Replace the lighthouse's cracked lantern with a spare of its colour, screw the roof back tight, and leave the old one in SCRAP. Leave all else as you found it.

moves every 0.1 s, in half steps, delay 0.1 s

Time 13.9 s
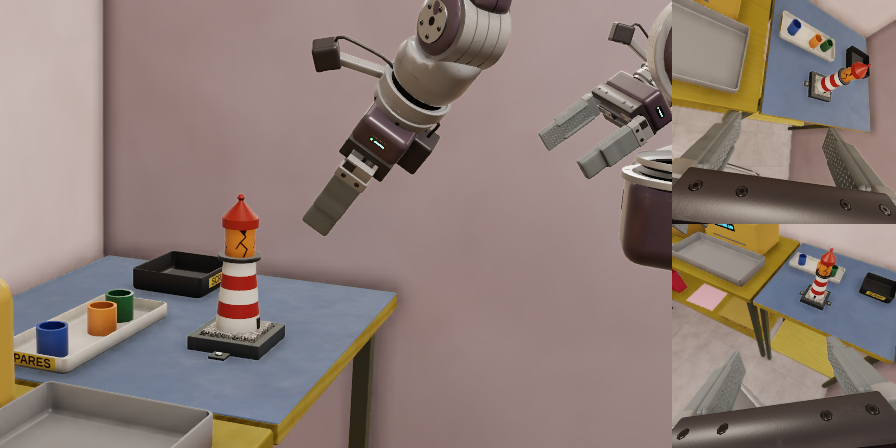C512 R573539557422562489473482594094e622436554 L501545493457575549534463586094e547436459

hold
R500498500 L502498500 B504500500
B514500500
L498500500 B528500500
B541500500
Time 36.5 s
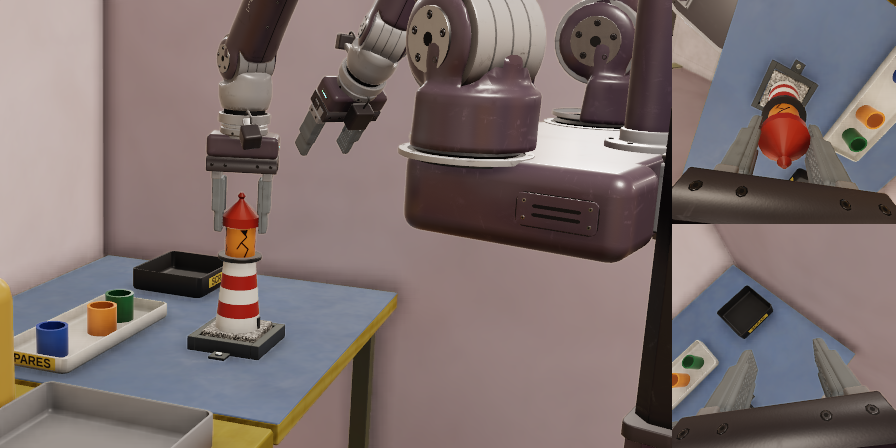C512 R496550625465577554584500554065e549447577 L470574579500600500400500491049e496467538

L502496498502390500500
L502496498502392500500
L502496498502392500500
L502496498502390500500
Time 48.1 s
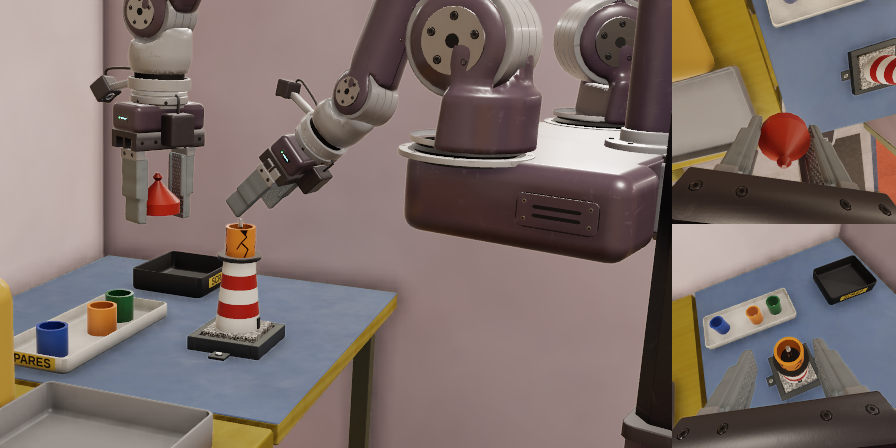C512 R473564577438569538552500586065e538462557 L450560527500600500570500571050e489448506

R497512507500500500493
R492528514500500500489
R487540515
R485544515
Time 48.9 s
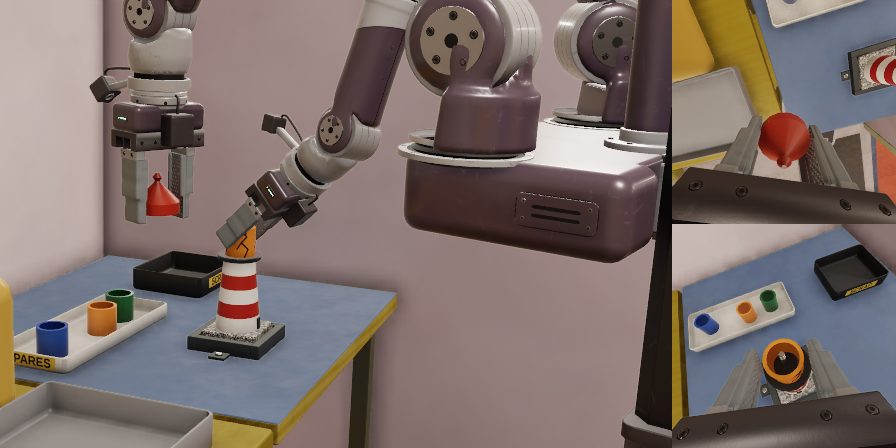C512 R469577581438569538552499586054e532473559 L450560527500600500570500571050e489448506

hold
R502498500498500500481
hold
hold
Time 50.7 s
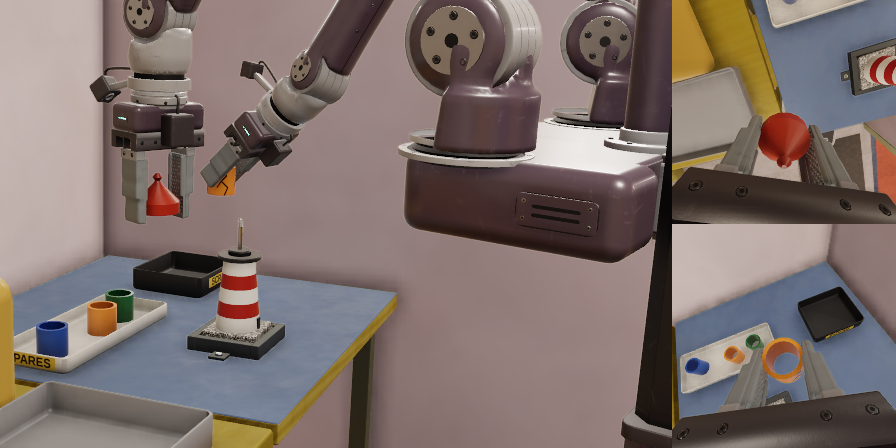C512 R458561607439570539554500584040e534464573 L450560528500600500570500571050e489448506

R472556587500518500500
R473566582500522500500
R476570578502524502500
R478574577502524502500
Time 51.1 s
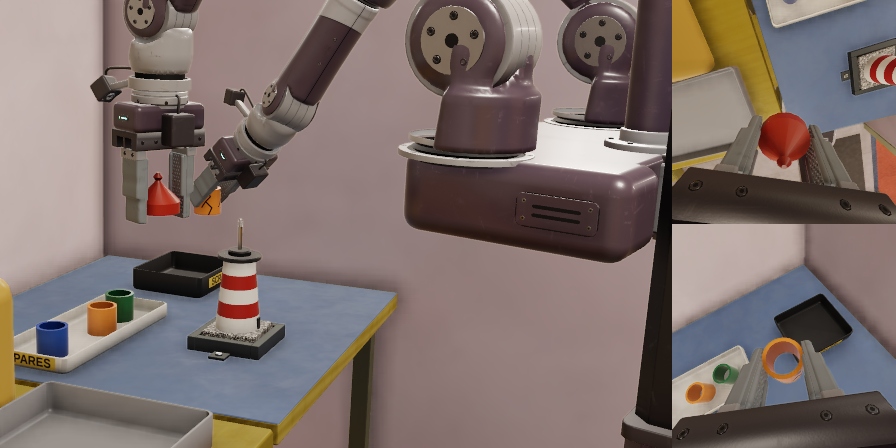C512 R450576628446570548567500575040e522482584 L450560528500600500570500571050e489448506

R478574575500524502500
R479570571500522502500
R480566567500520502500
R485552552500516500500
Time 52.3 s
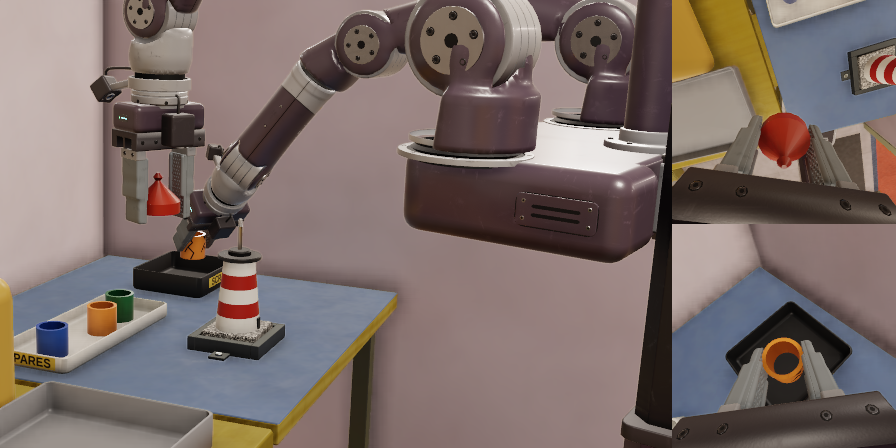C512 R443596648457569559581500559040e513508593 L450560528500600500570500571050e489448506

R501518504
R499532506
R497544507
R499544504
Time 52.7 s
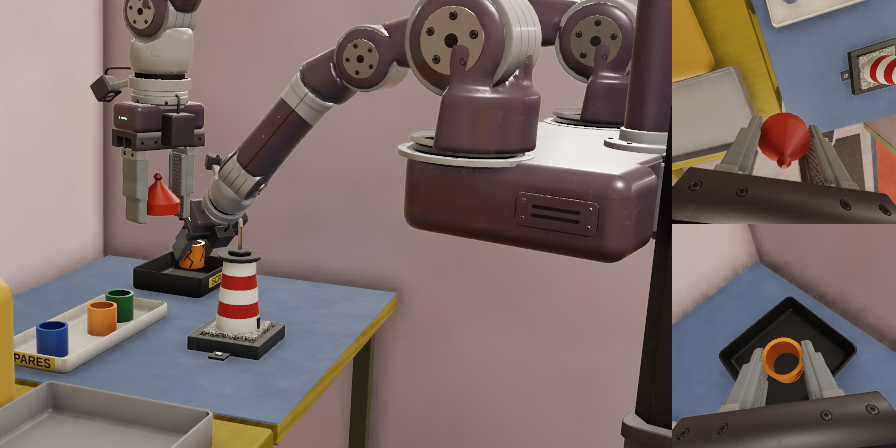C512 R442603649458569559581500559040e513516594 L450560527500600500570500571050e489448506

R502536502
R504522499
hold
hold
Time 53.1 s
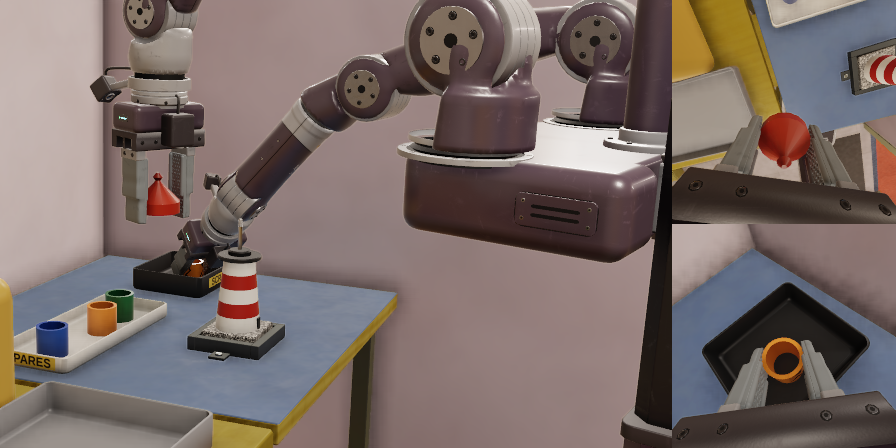C512 R442609650457569559581500559040e514523593 L450560527500600500570500571050e489448506

R504500499
hold
hold
R504500499500502500516
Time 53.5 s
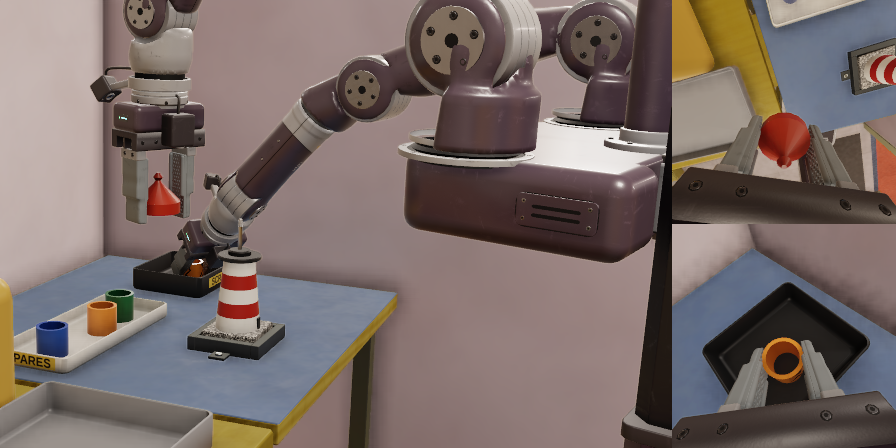C512 R442609650457569559581500559040e514523594 L450560527500600500570500571050e489448506

hold
hold
hold
R503488495
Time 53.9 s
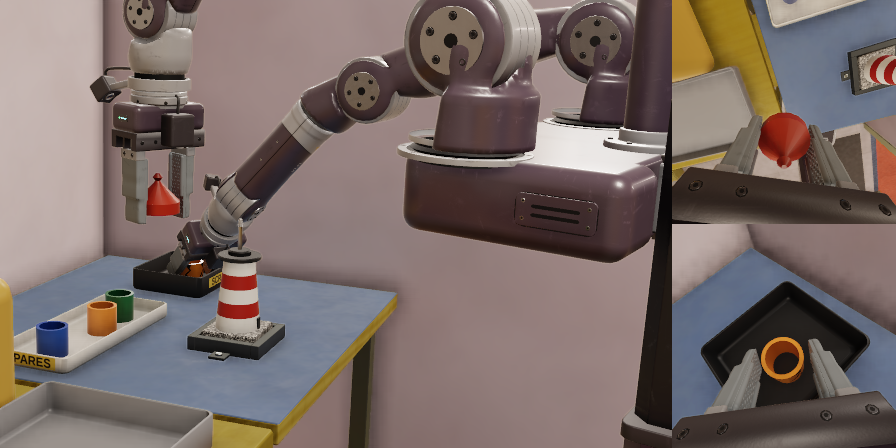C512 R442609650458569559581500558056e514524593 L450560528500600500570500571050e489448506

R507474493
R510454486500498500500
R510434476
R506432456500496500500
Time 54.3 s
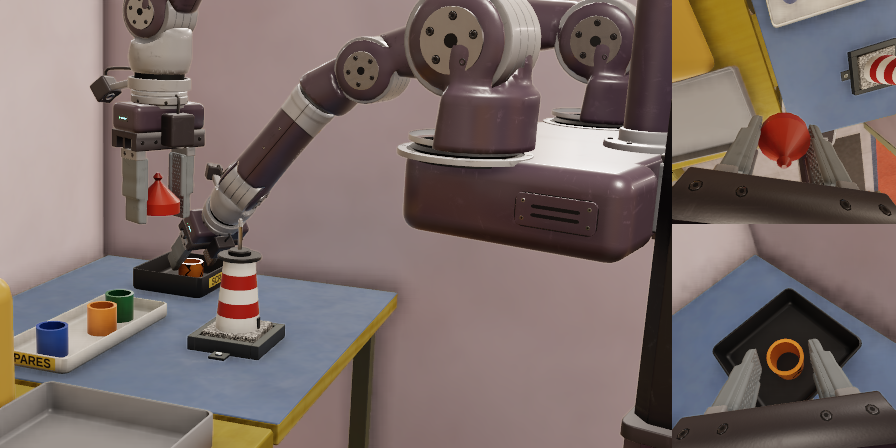C512 R443600647457569559581500559056e513512593 L450560528500600500570500571050e489448506

R494450428500490498500
R483468410500484498500
R475482401498482500500
R473492399498482500500
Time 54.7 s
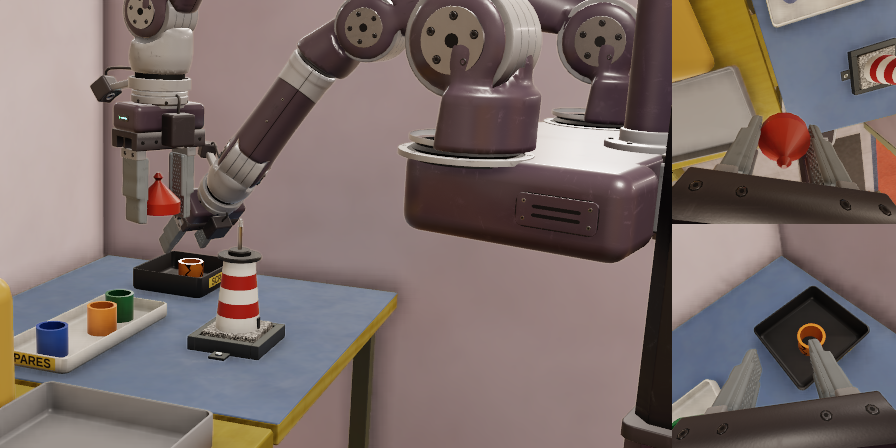C512 R440593629452569554575500567056e512501584 L450560527500600500570500571050e489448506

R473496399500480498500
R472500397500480498504
R472504397498480500500
R475508399498480500500
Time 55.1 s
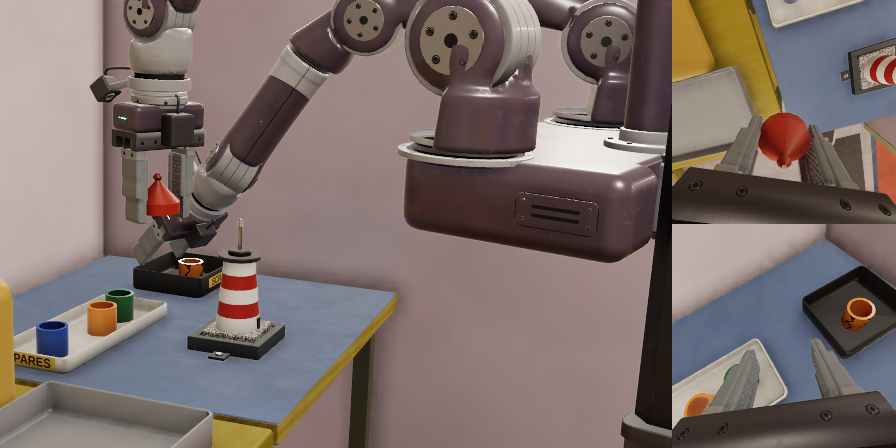C512 R434593610446569548566499575060e510500576 L450560527500600500570500571050e489448506

R473508399500480500500
R474508403500482500505
R477510409498484500500
R482510426498486500500
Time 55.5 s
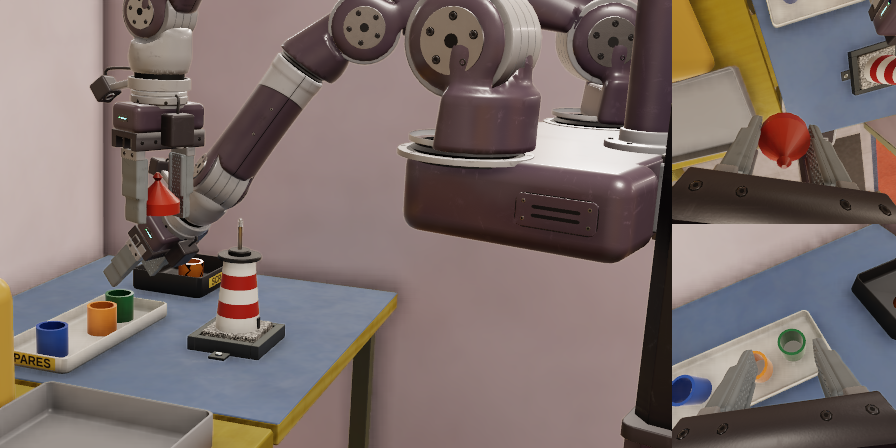C512 R428596587440570539554499584065e508503563 L450560527500600500570500571050e489448506

R486506446498488500500
R494502469
R498498488
R502498500500498500500
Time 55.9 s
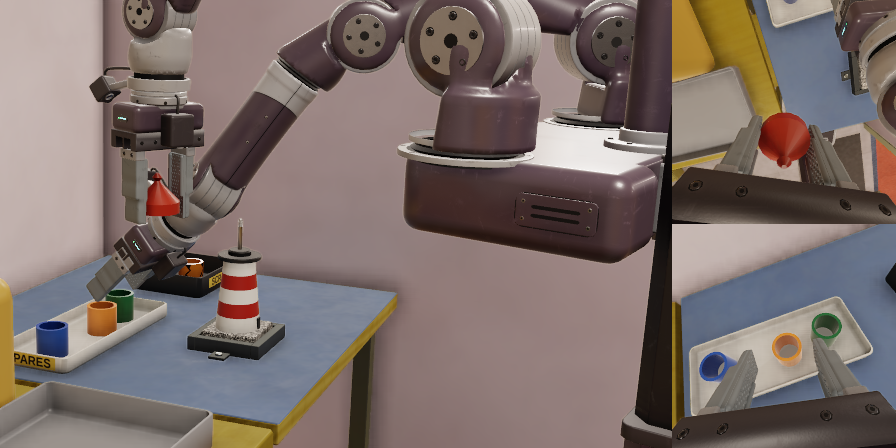C512 R425597579438570535549500587065e508505559 L450560527500600500570500571050e489448506

R504498501
hold
hold
R495506507500500502496
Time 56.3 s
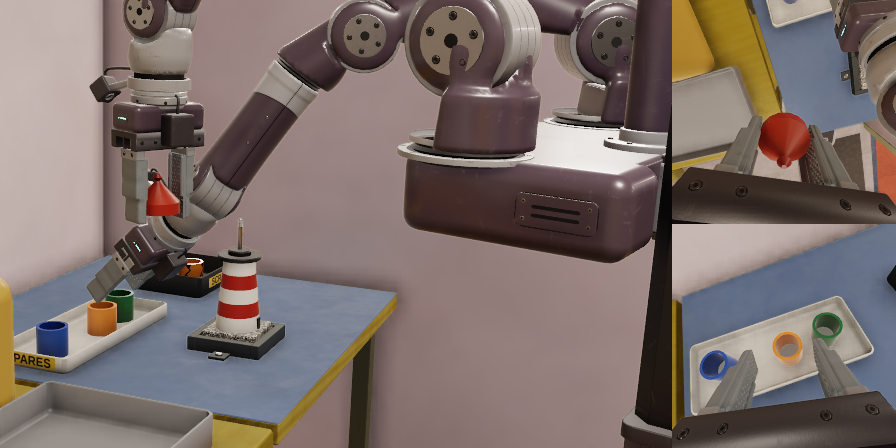C512 R426597579438570535549500587065e508504560 L450560527500600500570500571050e489448506

R488516512500500502490
R483530517
R477536519
R483534516
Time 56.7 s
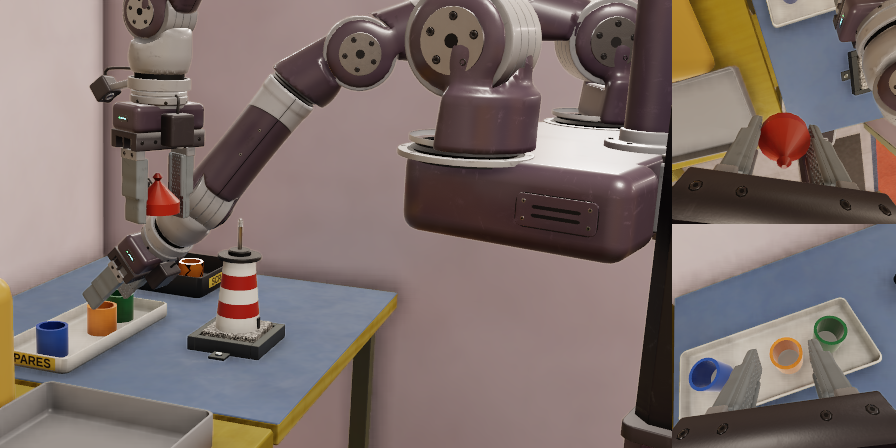C512 R422602582438570535549500587055e507510561 L450560527500600500570500571050e489448506

R490524510
R497512505
hold
hold
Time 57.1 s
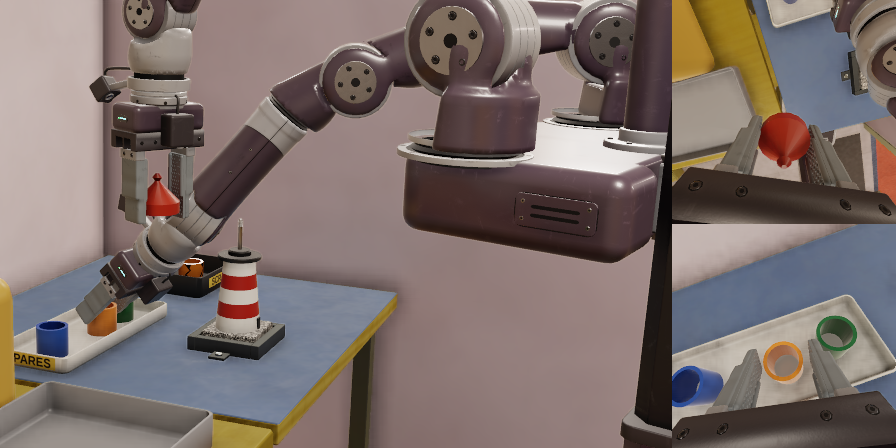C512 R419607583437570535549500587055e507519562 L450560527500600500570500571050e489448506

R502498500500500500481
R502498500
hold
hold
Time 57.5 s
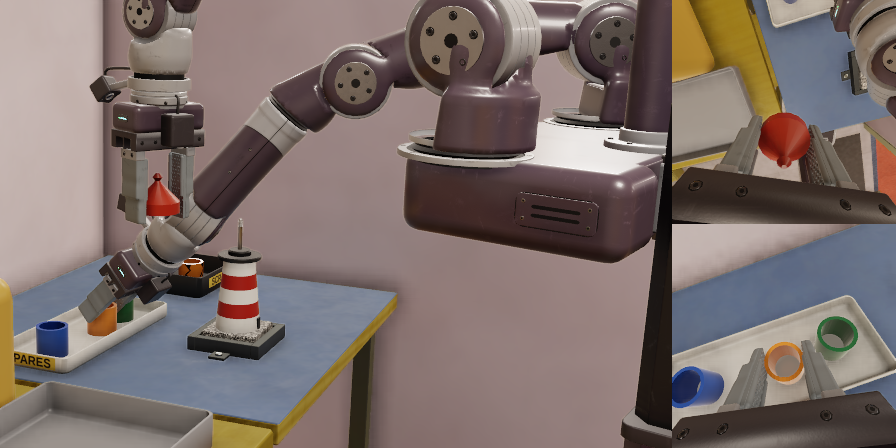C512 R419606583437570535549500587041e506519562 L450560527500600500570500571050e489448506

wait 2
R504480499
R504458501
R506430501
R514412501
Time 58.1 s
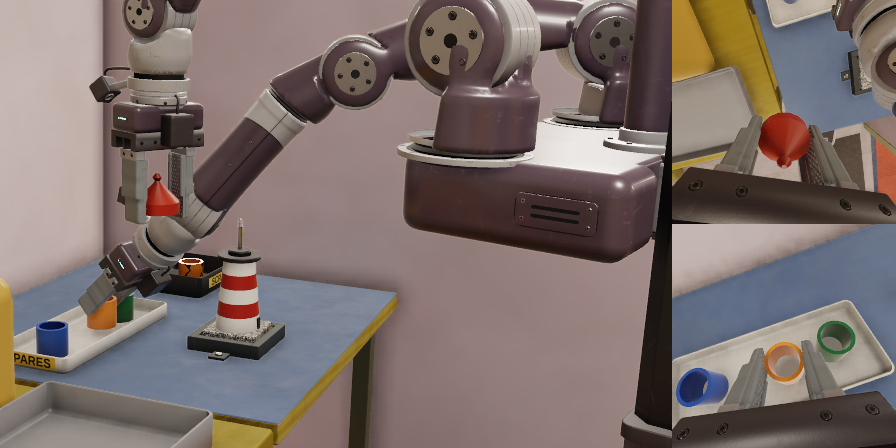C512 R419601583437570535549500587041e506510562 L450560527500600500570500571050e489448506

R535402500500502500500
R555402498500504500500e520380496 Le500502500
R567406498
R571410497500504498500
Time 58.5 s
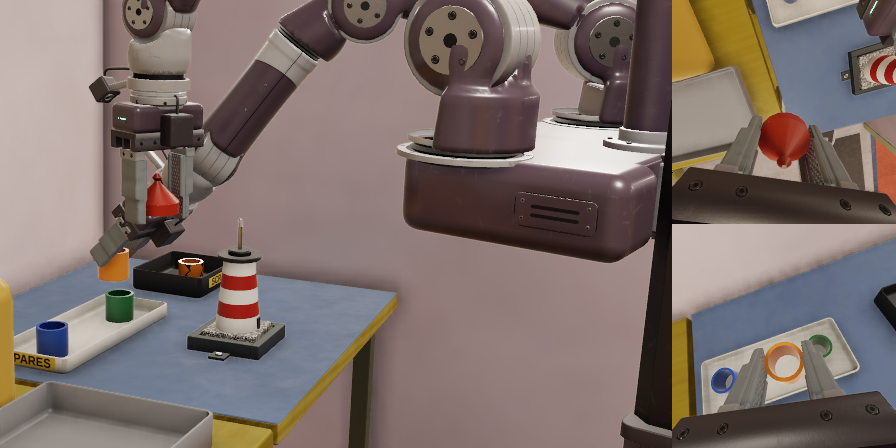C512 R425584583437569535549500587041e509492562 L450560527501600500570500571050e489448506

R575418498
R581424499500504498500
R593438497500504498500
R601454497
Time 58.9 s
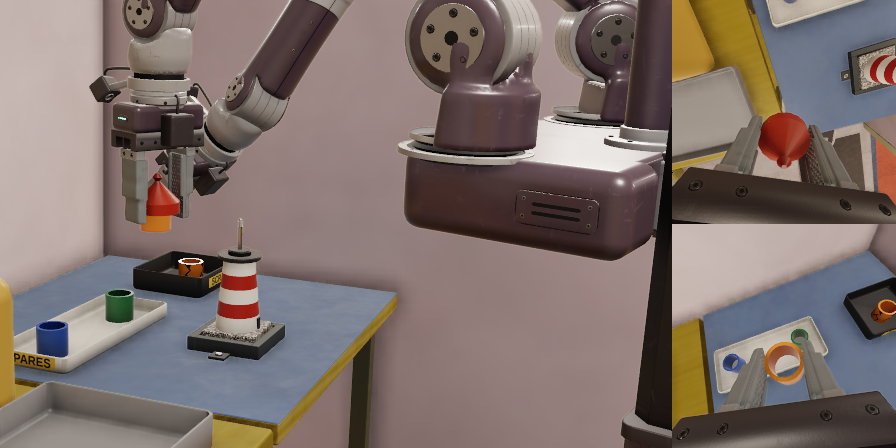C512 R443564582438570536551501586041e523466561 L450560527501600500570500571050e489448506

R603474497502502500500 L504498499500500502500
R599488496
R577498496
R553502498
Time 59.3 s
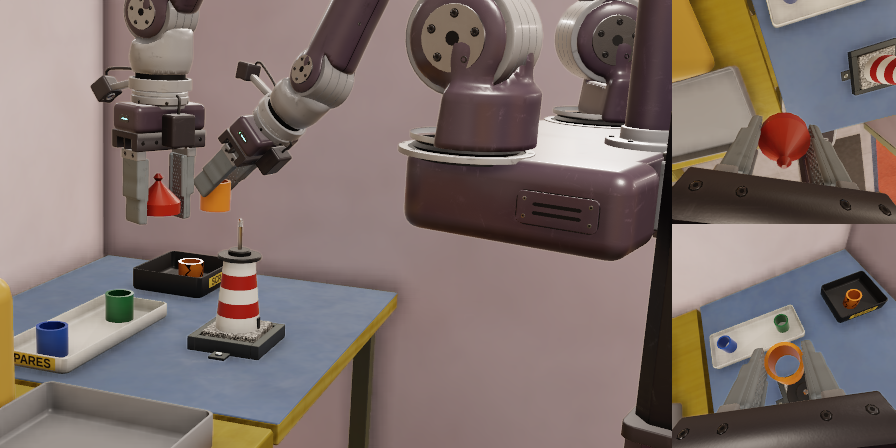C512 R464559581438569537552500586041e534459560 L451560527500600500570500571050e489448506

R528502499 L500498502
hold
hold
hold
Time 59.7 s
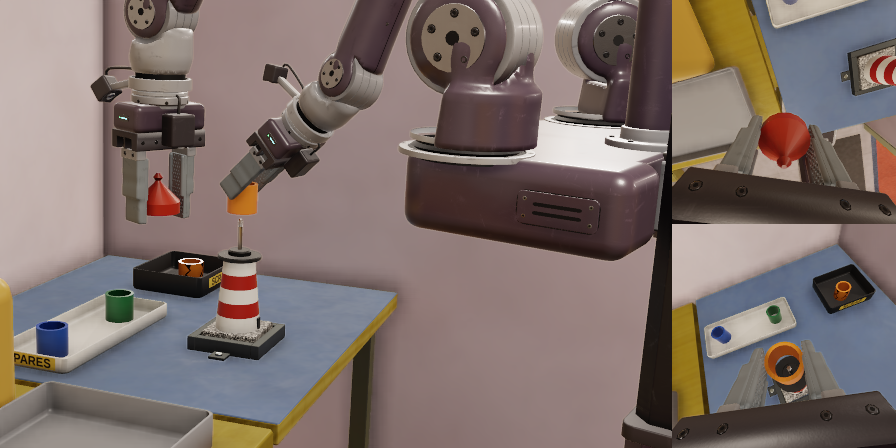C512 R469560581439570538552500585041e536458559 L450560528500600500570500571050e489448506

R504510501
R502526502
R502542500
R502552500
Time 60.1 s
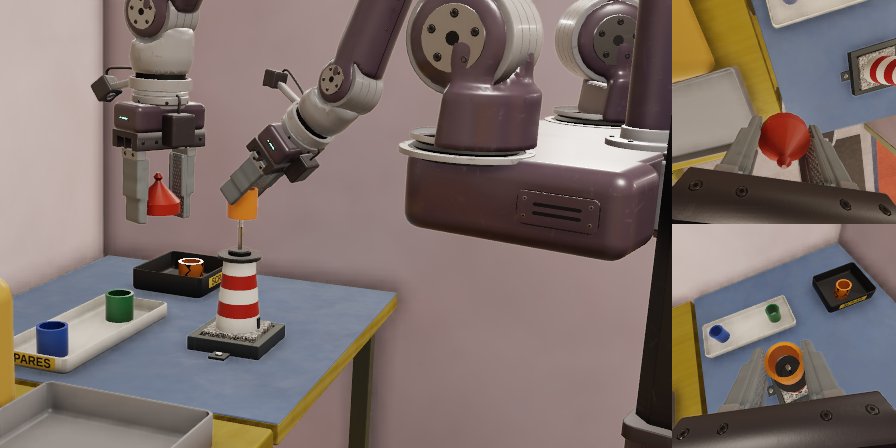C512 R469562581439570538552500585041e534460560 L450560527500600500570500571050e489448506

R504546499498500500500
R504534499
R504524499
R502518500
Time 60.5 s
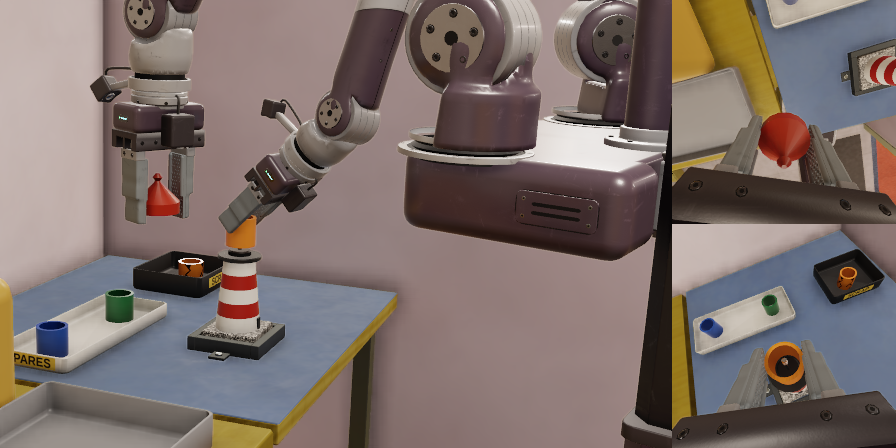C512 R469573581439570537552500585041e530469559 L450560527500600500570500571050e489448506

hold
R504502499
hold
hold
R504500499500500500515
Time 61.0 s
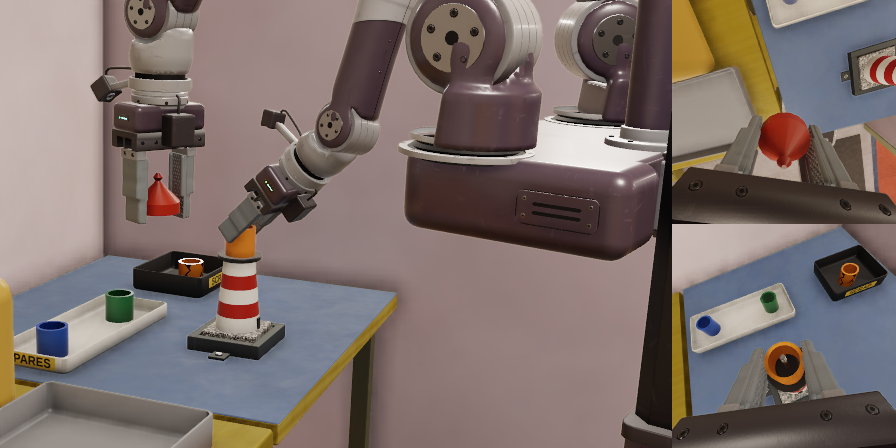C512 R469575581439570537552500585041e530470559 L450560527500600500570500571050e489448506

hold
hold
hold
R508490499
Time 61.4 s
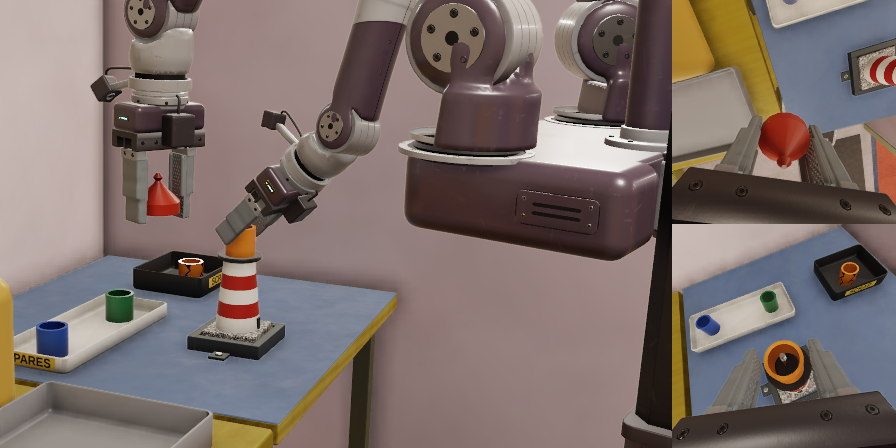C512 R469575581439570537552500585056e530470559 L450560527500600500570500571050e489448506

R515478493
R528458489500502500500
R544436488500504498500
R553434512498510498506
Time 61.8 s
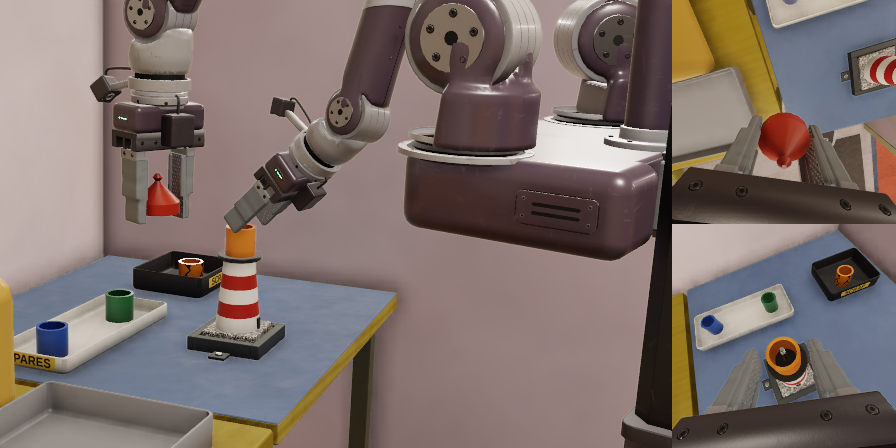C512 R474567579440570538553500585056e535462558 L450560527500600500570500571050e489448506

R553448555497518496500
R547466589497524496512 L506498509500502500500
R544476606497528494500 L509500525500506500500
R543480608495528495513 L519500545500510500500
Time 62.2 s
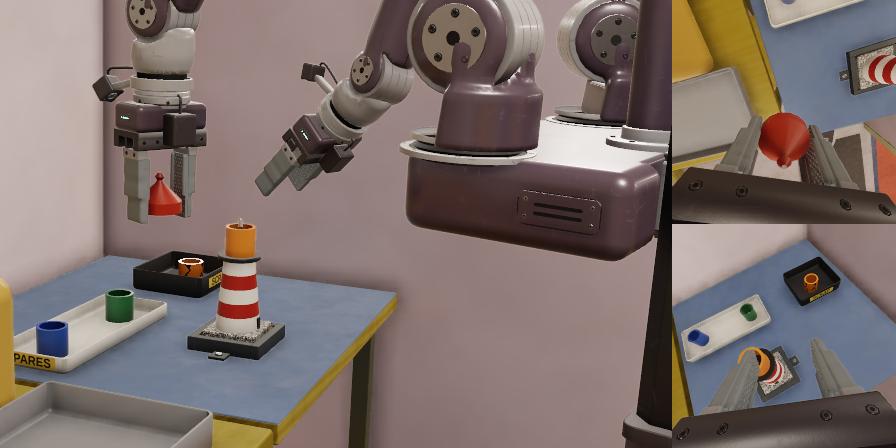C512 R484559594448572545566501575068e543454565 L451560530500600500572500570050e489448507

R543480608497528494500 L529500568500514500500
R544478604497528496505 L536500585500518500500
R543480600497528496500 L538500595500520500500
R536484585497524496500 L539500597502522500500
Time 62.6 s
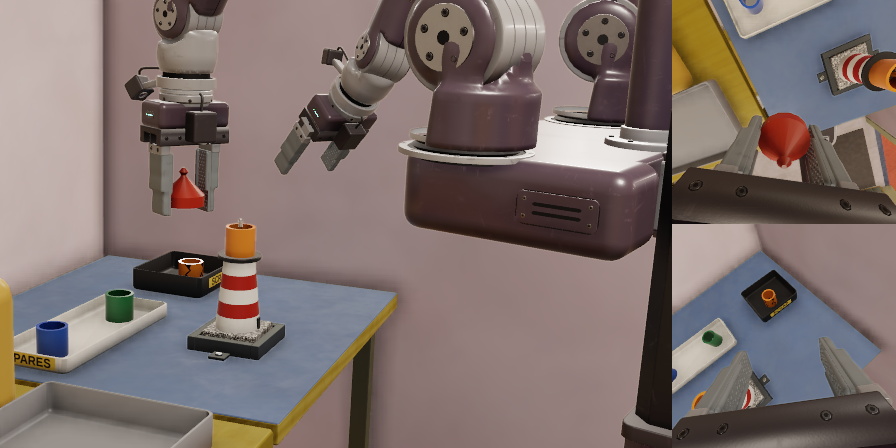C512 R492554616459575551579501561078e547450575 L457560546500600499580501560050e492451517

R526488562499518496500 L539502598502522500500
R517492537502512498500 L539502598502522500500
L539500597502522500500
L537510587502520500500
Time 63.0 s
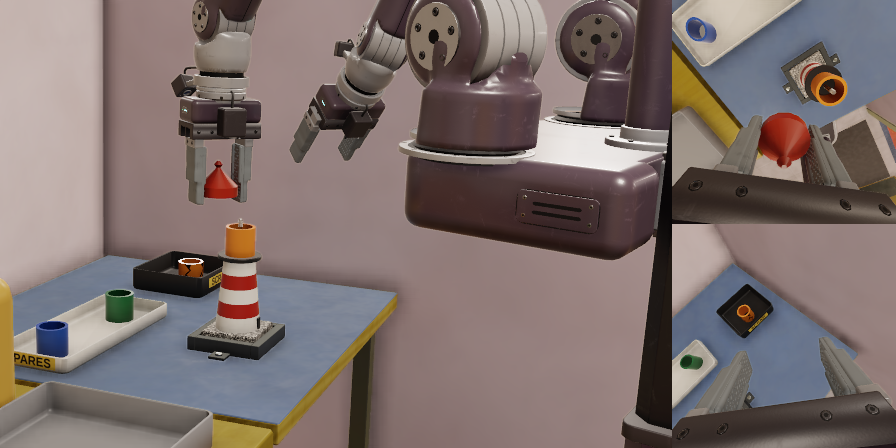C512 R496553625465577554584500554078e547449578 L464561565500600499588501548050e495454526

R502496498500500500500 L532526573502516500500
L522538551504512499500
L509540525
L501530506
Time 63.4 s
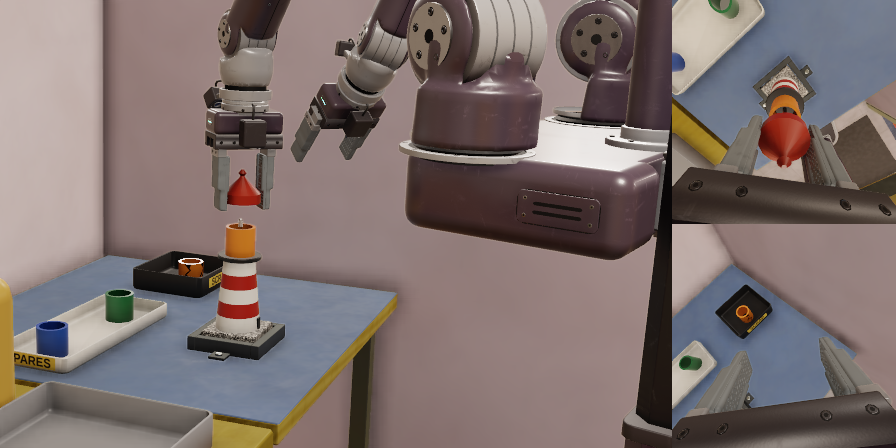C512 R496553625465577554584500554078e547448578 L470567579500600499592500539050e498462535

hold
R502498498 L501500496500500502500
hold
L502498498
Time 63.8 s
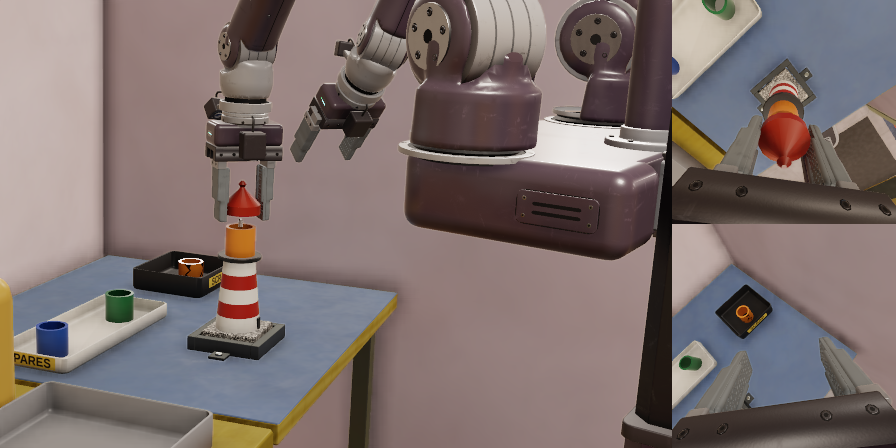C512 R496553625465577554584500554078e547448578 L470570579500600500592500539050e497464537

hold
R500498498
R499498496 L500498498
hold
hold
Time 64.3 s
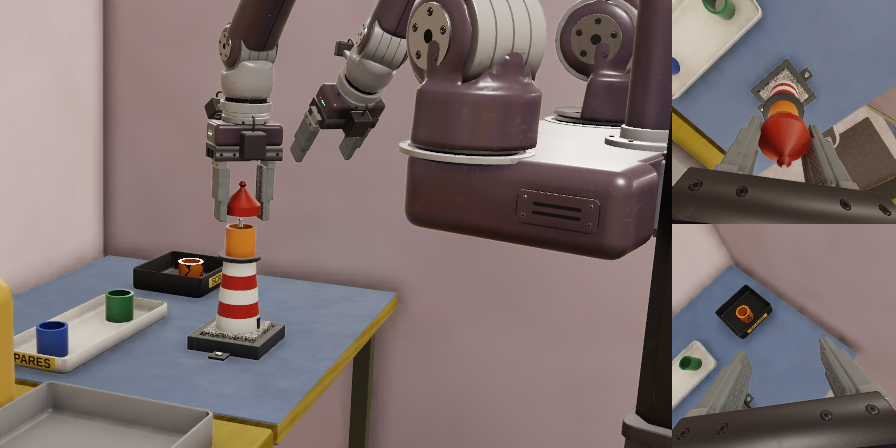C512 R496553625465577554584500554078e547448578 L470570579500600500592500539050e497464537

hold
L500504498
L500508498
L500510498
L500510498
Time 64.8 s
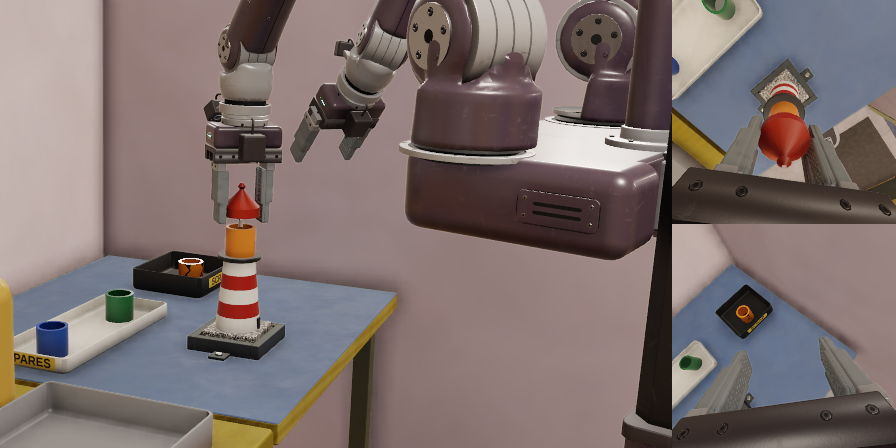C512 R496553625465577554584500554078e547448578 L470572579500600500592500538050e497465537

L500512498
L502512498
L502506498
hold
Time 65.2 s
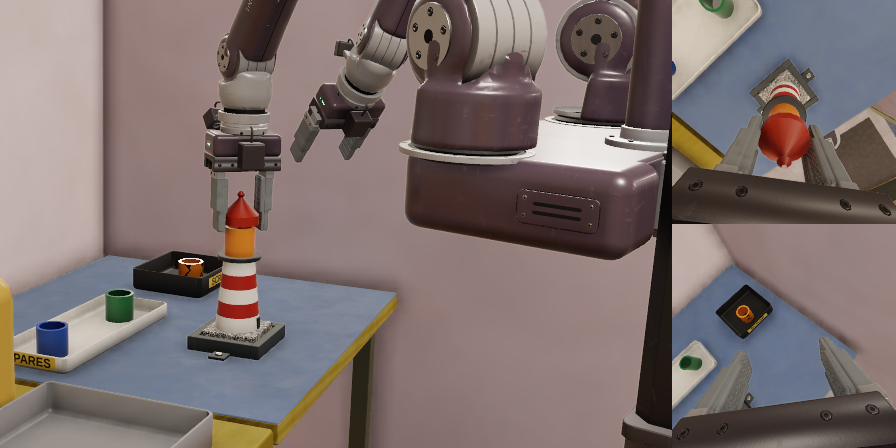C512 R496553625465577554584500554078e547448578 L469574579500600500592500538050e496467538

hold
L502500498500522500500
L502500498500550500500
L502500498500578500500
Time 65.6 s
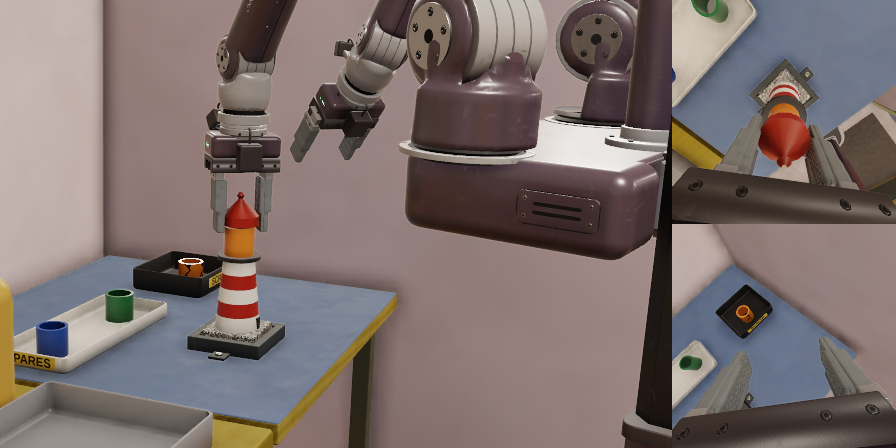C512 R496553625465577554584500554078e547449578 L469574579500600500596500528050e496467538

L502500498498598500500
L502500498498608502500
L502500498500610502500
L502500498498610502500
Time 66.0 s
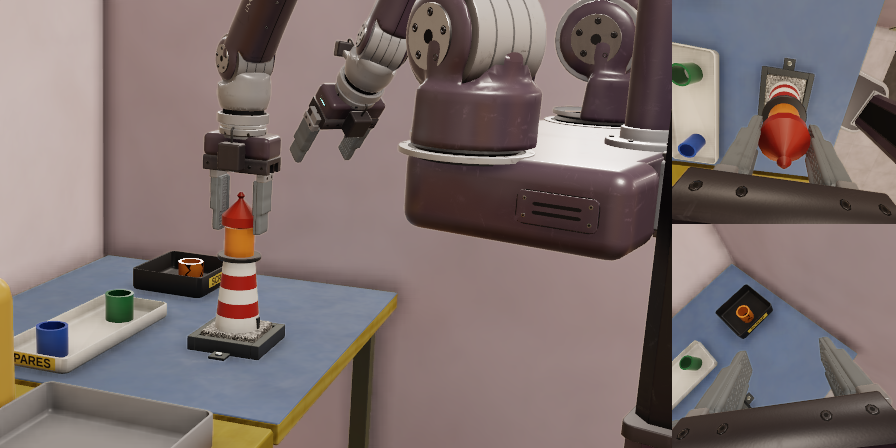C512 R496553625465577554584500554078e547448578 L469574579500600500586500448050e496467538

L502500498498610502500
L502500498500610502500
L502500498500610500500
L502500498498610500500
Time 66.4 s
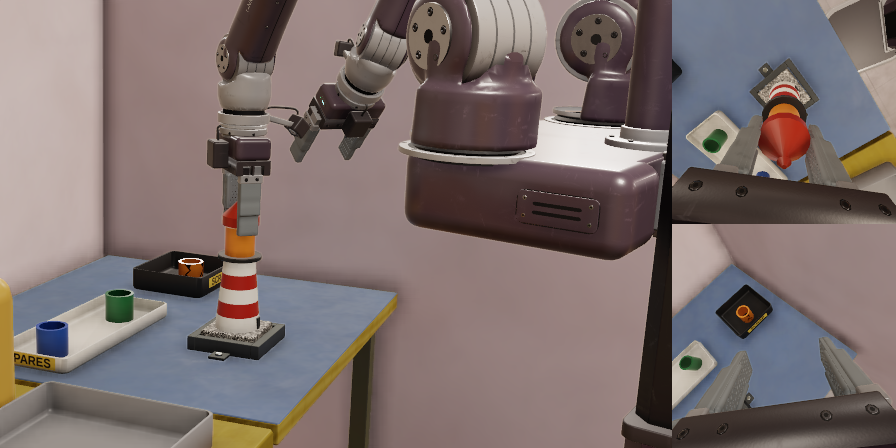C512 R496553625465577554584500554078e547448578 L469574579500600500530500405050e496467538

L502500498500610502500
L502500498500610502500
L502500498500610502500
L501500496500608502500
